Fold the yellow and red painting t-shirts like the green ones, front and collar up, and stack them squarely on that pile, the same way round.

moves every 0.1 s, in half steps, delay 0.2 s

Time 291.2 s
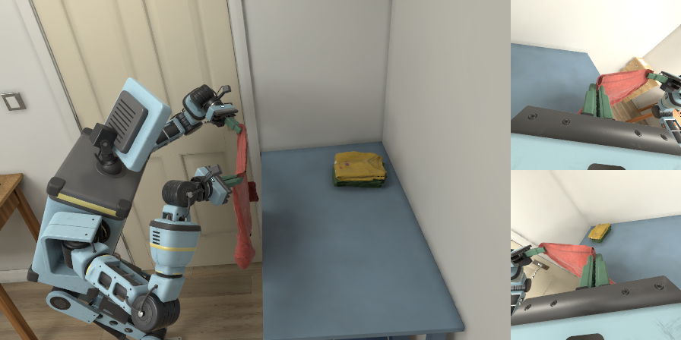C535 R467689509566535567559532425002e410727428 L467688581565536433441468426002e402720668

R498520500e513534509 L498520502e520546486
Re509516507 Le516528486
hold
hold
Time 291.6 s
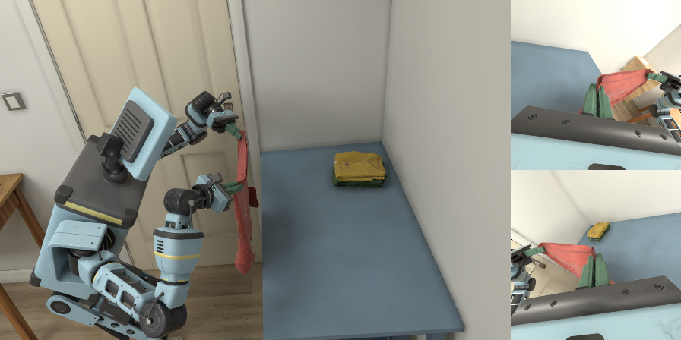C535 R467694509566535567559531425002e412736430 L467694581565535433441469426002e406731665

R500504500
hold
L500502500
hold
R498508500500500502500 L496508500
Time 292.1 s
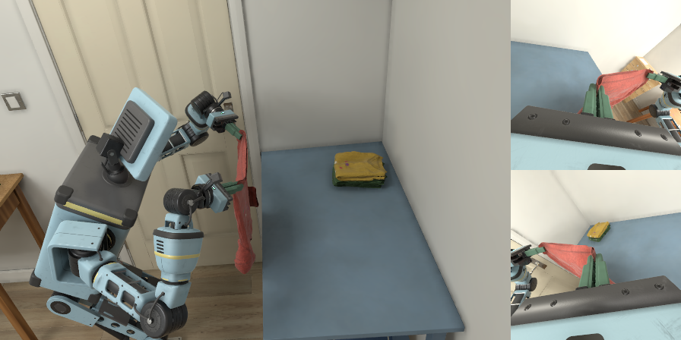C535 R466694509566535567559531425002e413737430 L467694581565535433441469426002e407732664

R494516499500502504500 L494516499502498504500
R490526499497504508500 L490526499501496506500
R486534499497504510500 L486534499503496508500
R484540498497504510500 L486540499505494511500
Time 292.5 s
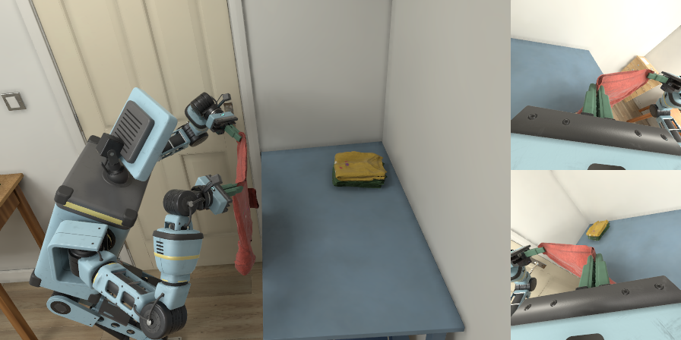C535 R465697509566537566557532425002e412737430 L466696581565537434442468425002e407733665

R484544498497504512500 L486544499505494513500
R484544498497506512500 L484544498503494512500
R484544498497506512500 L484544498503496510500
R484544498497506512500 L482544498505496511500
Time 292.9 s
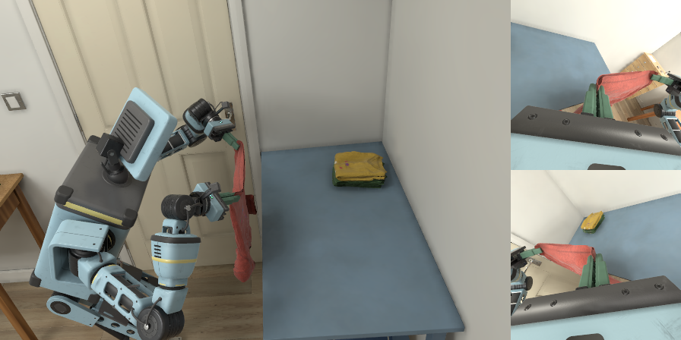C535 R462706509565543563552535422002e410740428 L462705581565544438448466422002e405734666

R484544498497504512500 L484544498505494513500
R484542500497504512500 L486542499505494513500
R484540500497504512500 L486540499503496510500
R488532499497504510500 L488532499503496508500
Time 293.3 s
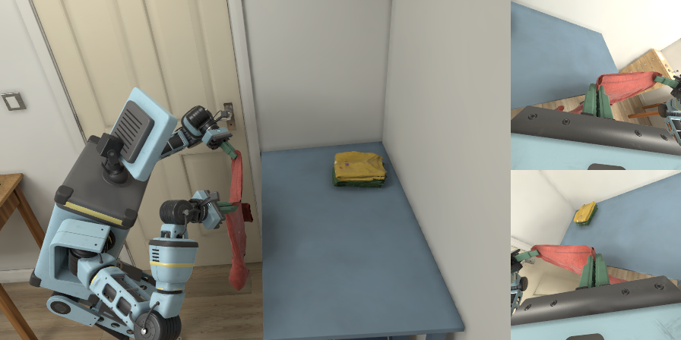C535 R459715509563550559546537419002e408743426 L459715580563551441454464419002e403737668

R492522499497504506500 L490524499
R496512500498502504500 L494512499502498504500
hold
L500500500500500500500
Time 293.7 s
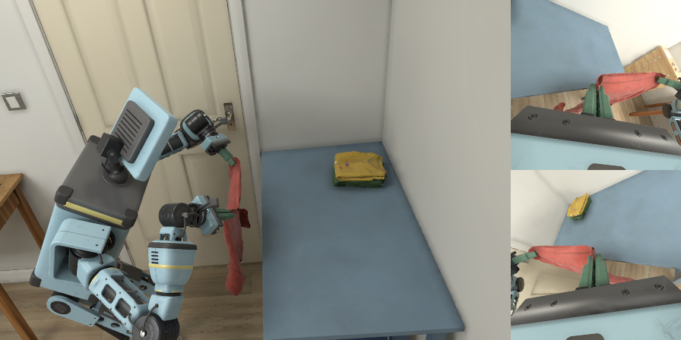C535 R456721509562555556541538417002e406745425 L457721580562555444458463417002e402738668

hold
hold
hold
hold
